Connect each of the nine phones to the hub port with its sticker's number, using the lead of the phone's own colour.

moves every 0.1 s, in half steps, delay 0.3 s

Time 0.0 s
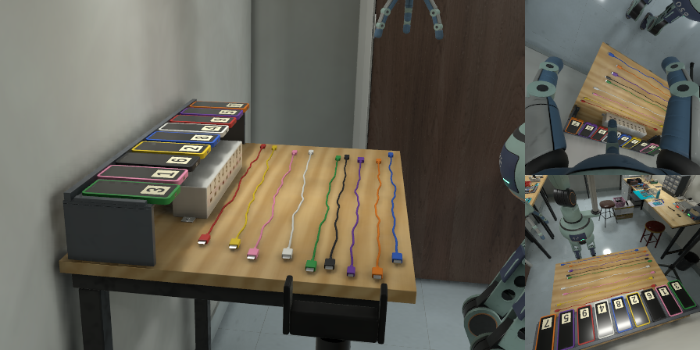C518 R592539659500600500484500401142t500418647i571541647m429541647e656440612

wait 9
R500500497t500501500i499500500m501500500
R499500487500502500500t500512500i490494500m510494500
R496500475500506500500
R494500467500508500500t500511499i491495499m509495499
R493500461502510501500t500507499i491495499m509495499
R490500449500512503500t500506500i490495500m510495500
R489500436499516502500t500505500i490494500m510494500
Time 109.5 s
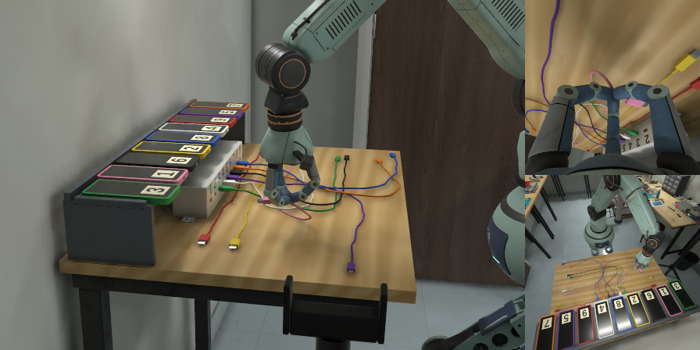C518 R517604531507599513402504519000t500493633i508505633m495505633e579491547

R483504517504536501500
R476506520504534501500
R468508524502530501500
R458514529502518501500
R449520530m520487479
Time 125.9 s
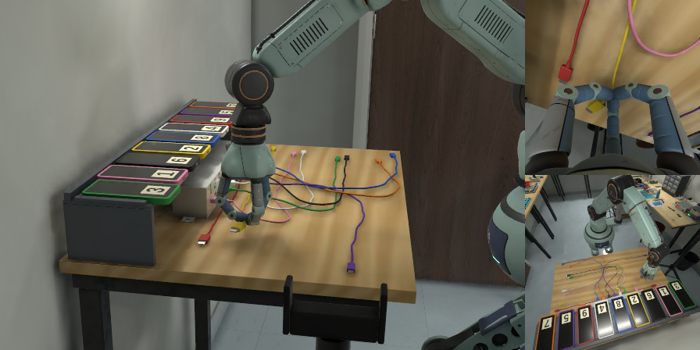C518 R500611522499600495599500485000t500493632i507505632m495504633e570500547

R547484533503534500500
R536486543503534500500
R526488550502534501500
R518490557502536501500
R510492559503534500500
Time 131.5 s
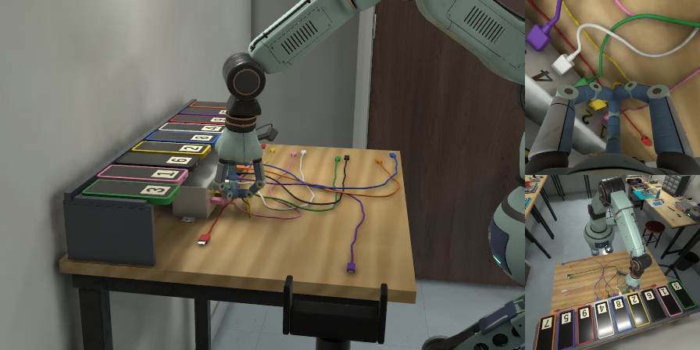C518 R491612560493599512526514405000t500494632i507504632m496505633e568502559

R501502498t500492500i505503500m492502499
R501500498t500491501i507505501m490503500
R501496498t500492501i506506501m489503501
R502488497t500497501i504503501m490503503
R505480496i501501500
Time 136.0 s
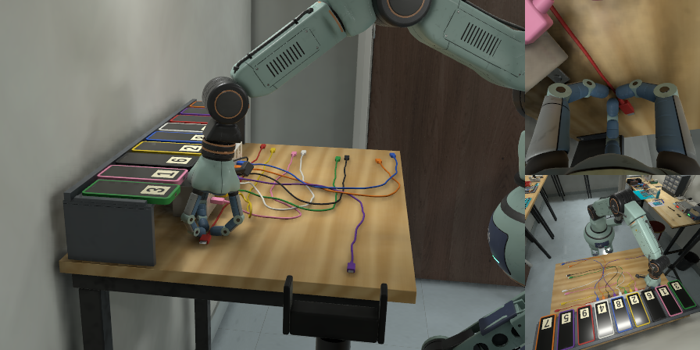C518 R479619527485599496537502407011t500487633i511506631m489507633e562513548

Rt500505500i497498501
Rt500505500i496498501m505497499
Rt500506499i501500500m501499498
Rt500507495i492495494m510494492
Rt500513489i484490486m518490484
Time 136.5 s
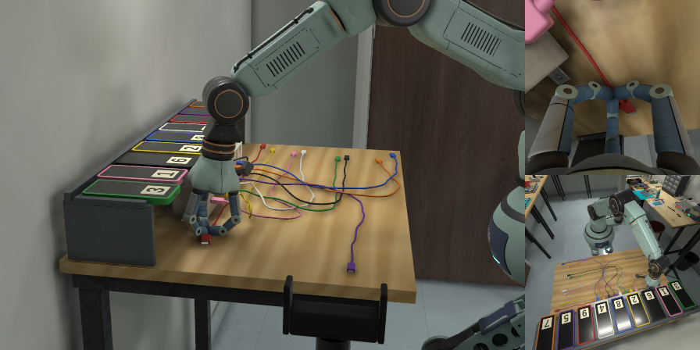C518 R479619527485599496537502407002t500492634i509505633m492504634e562513548

Rt500517485i478486479m523487477
Ri479487480m522487478
Rt500516486
Rm521487479
hold
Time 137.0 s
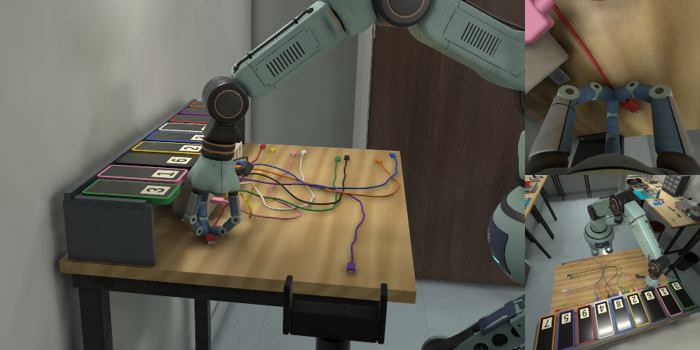C518 R479619527485599496537502407000t500494633i508505632m494504633e562513548

hold
R500500500
R500492500
R500484500
R501478498t500515487i481488483m520489481
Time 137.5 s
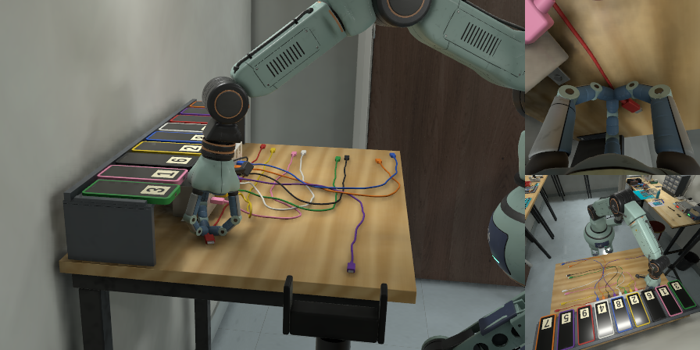C518 R479619527485599496537502407000t500494633i508505632m494503633e562513548

R501474498t500511491i485491488m516491487
R500472500t500508494i489493493m511493492
R500480500m511493491
Ri489493492
hold
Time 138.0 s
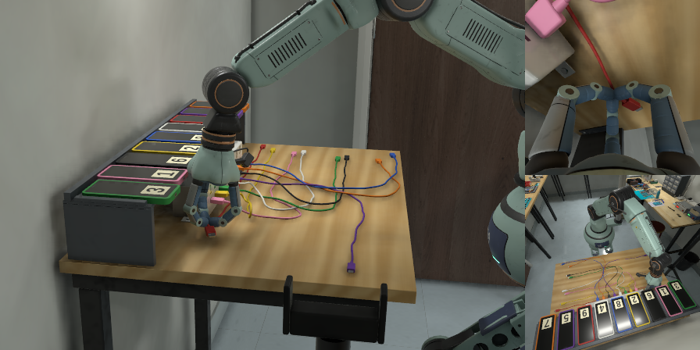C518 R479614527485599496537502407000t500494633i508505632m494503633e563511548

hold
R504496488
R510492475
R514488466
R514486459
R518480447
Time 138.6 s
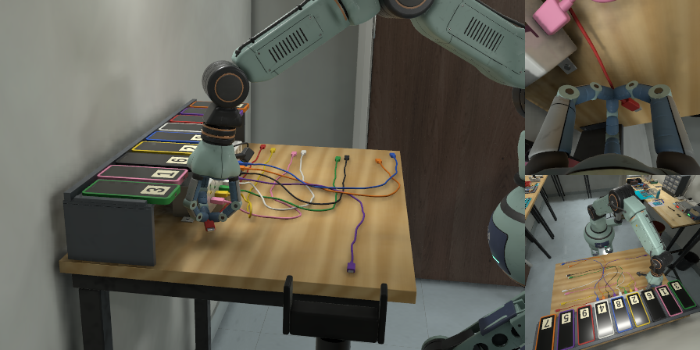C518 R480612526485599496537502407000t500494634i508505633m494503633e564509547

R523474433497500500500
R524470424493500503500
R523466418489498505500
R519464418487498505500
R514460417485498507500
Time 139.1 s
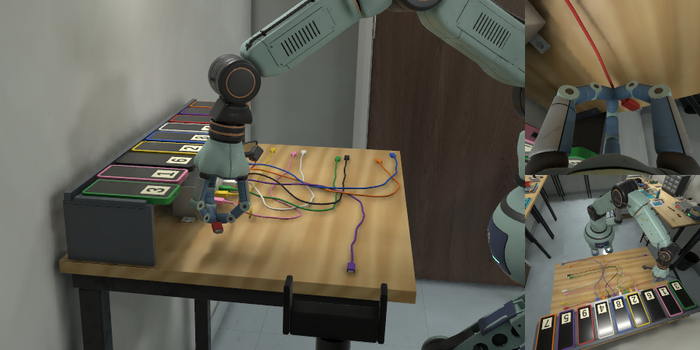C518 R485607513485599496537502407000t500494634i508505633m494503633e567505542

R513458419485498507500
R512456418485498507500
R508454420484498508500
R508452423484498508500
R509446428483496507500
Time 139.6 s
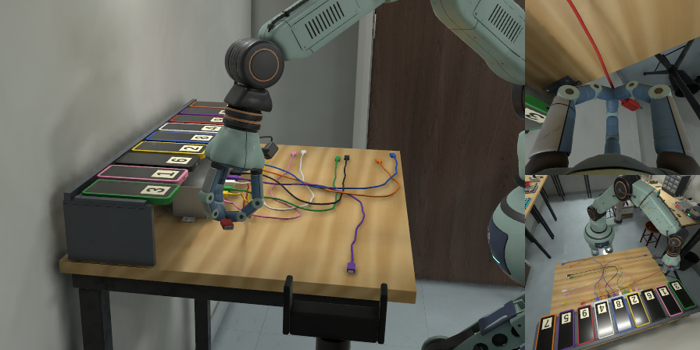C518 R490596490479597484538493408000t500494634i508505633m494503633e573500536

R508438433483496507500
R509430443484498508500
R510424451484498508500
R512416462483498507500
R511414471483498507500
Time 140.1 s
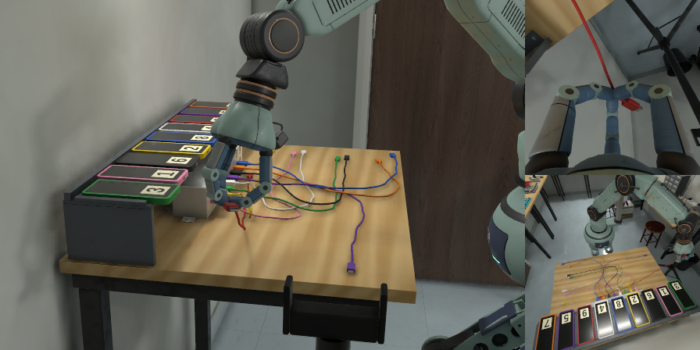C518 R492581469473591470541482411000t500494634i508505633m494503633e579496532

R511412478483496507500
R511408481483496507500
R510410483484498508500
R511408481484498508500
R511410481484498508500
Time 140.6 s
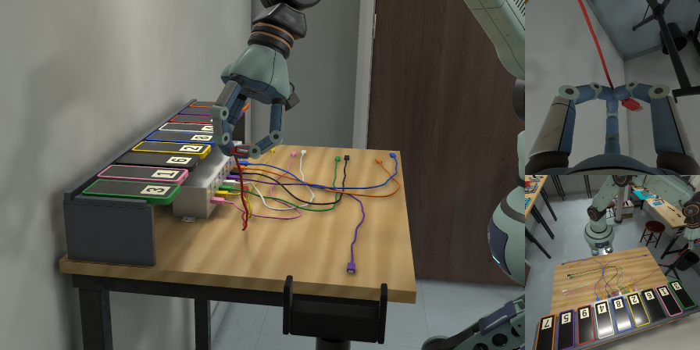C518 R495558458467583455545472415000t500494634i508505633m494503633e586488534

R510410483484498508500
R512410484484498508500
R512410484485496507500
R510416483487496505500
R509424484489498505500
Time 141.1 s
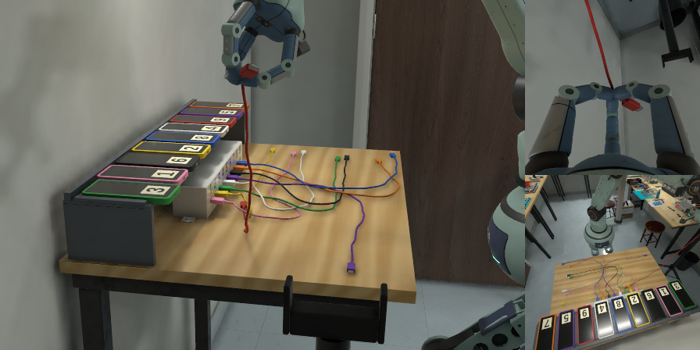C518 R497533453462573443549464421000t500494634i508505633m494503633e593481538

R506434487489500505500
R505444489492500504500
R505452489493498503500
R504460491493498503500
R503478495
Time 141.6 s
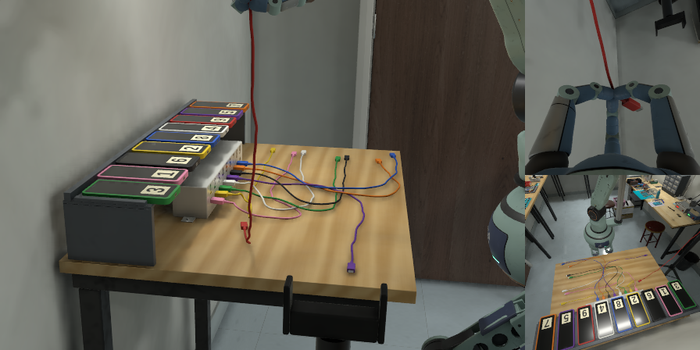C518 R500510448459563434552457426000t500494634i508505633m494503633e597479539

hold
hold
hold
hold
hold
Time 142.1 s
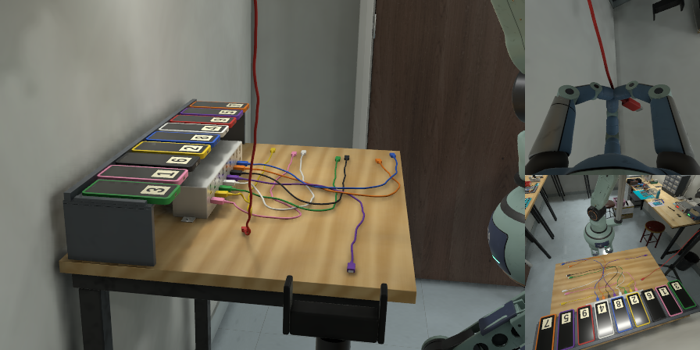C518 R501501447459560432554455428000t500494634i508505633m494503633e597479539

hold
hold
hold
hold
hold
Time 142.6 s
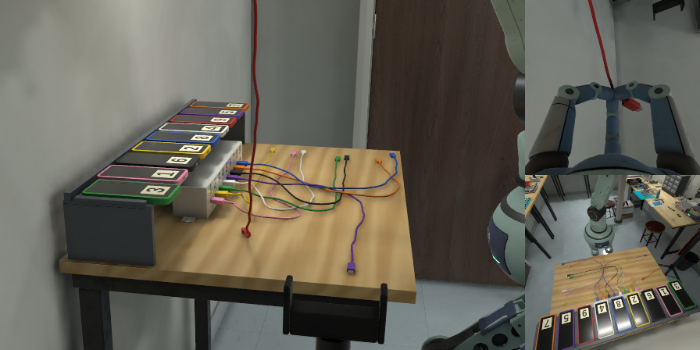C518 R501501447459560432554455428000t500494634i508505633m494503633e597479539

hold
R509502511500502500500
R519504521501506498500
R528504530502508497500
R533506536502508494500
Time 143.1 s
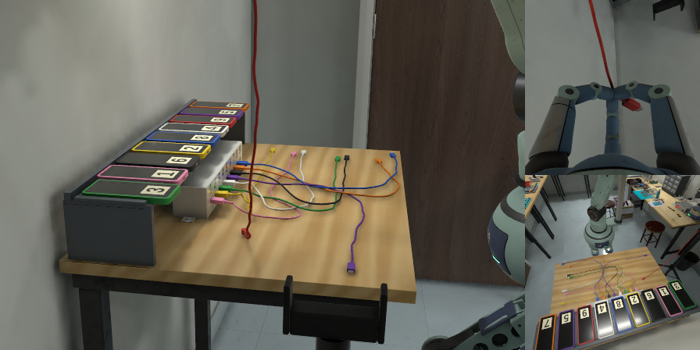C518 R501502447458560432553455428000t500494634i508505633m494503633e597479539

R543508547503510492500
R553512560503514492500t500510492i488493490m513493489
R564514569504518491500
R569514576504520488500t500511491i486491488m515492487
R568514577504520488500t500513489i484490486m517491485
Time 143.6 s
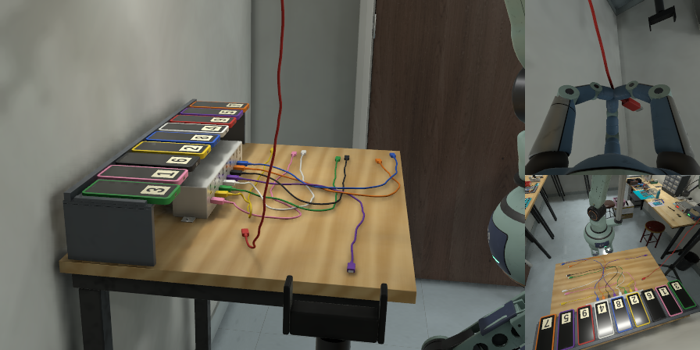C518 R510504457456563436545454423000t500494634i508505633m494503633e607472547

R568516577506522487500t500514488i482489484m518490483
R569518578508522486500t500516487i480488482m520489481
R567520579505522486500t500517485i479487480m522488478
R560524582505524486500
R553530584506524485500
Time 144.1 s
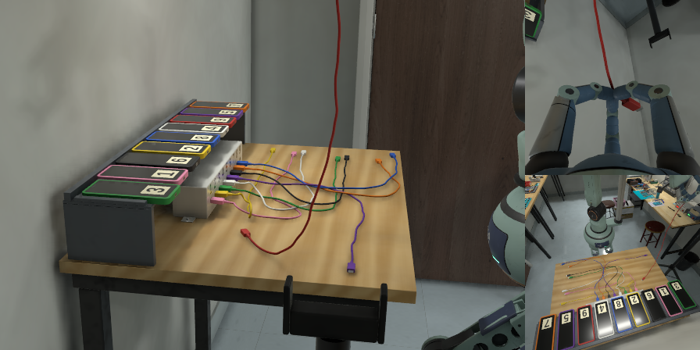C518 R529508479451569447525453415000t500494633i508505633m494503633e627465563

R543538584506524485500
R534546587506524485500
R527554587506526485500
R519556584506526485500
R514558584506524485500
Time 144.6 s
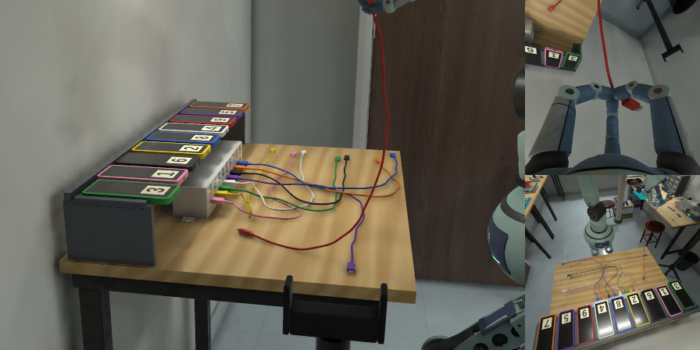C518 R544517502450577461499454411000t500494633i508505633m494503633e645465576

R513560585506526485500
R513560585505526486500
R513558585505526486500
R513558582506526485500
R512560584506526485500
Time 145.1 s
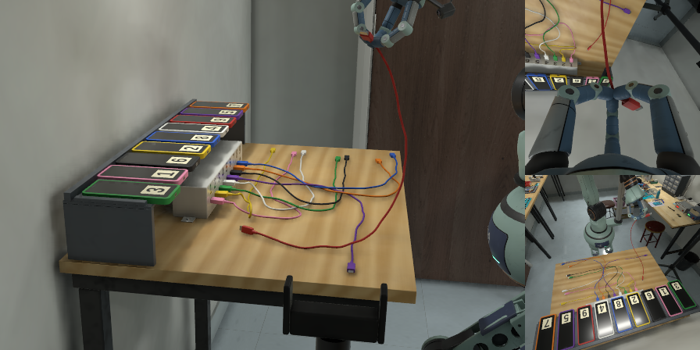C518 R549533526454585476472460413000t500494633i508505633m494503633e656466575

R510560586506526485500
R509558585506524487500
R506560585505524486500
R500560586506526485500
R489562585508526486500
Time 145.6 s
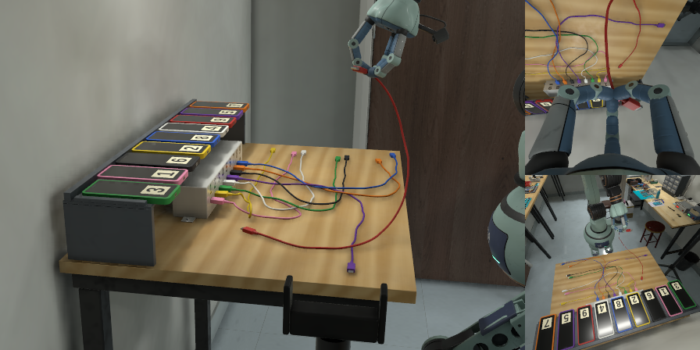C518 R552550550462592490447469421000t500494634i508505633m494503633e659465567

R482564585506524487500
R475560580505524486500
R467560582505524486500
R461562580506522487500
R457560578506522487500
